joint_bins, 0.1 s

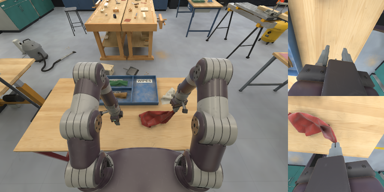R joints 5 33 16 107 1 24 -24, 431 -221 997, 0 1 -100, 31 -95 -1, 2. L joints 0 40 17 116 0 6 -89, 381 186 931, 0 0 -100, -100 -1 0, 43. Torso joints 821. Base. Head 0 52. Camera 18 0 1689, 61 0 -79, 0 -100 0

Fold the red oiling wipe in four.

135 135 130 123 128 124 121 0 126 128 128 128 128 128 130 116 128 128 128 128 128 128
